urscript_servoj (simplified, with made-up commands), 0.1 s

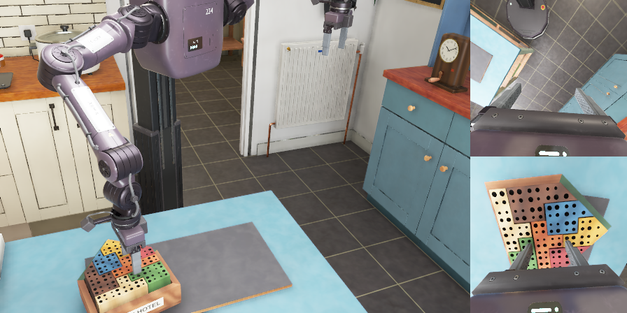R joints 66 77 -98 74 -58 3 17, 394 -553 114, 0 0 -100, -95 33 0, 66. L joints 153 42 -142 101 -81 40 131, 466 301 496, 0 0 -100, 0 100 0, 110. Torso joints 865. Camera 1060 -1015 869, -52 69 -50, 79 62 3
right: servoj([1.1523, 1.3439, -1.7096, 1.2924, -1.0160, 0.0560, 0.3030])
right: rq_move(101)
left: servoj([2.6717, 0.7414, -2.4806, 1.7670, -1.4148, 0.7034, 2.2910])
left: rq_move(0)
set_torso([0.865])

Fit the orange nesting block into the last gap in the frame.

right: servoj([1.1573, 1.3490, -1.7067, 1.2993, -1.0246, 0.0541, 0.3035])
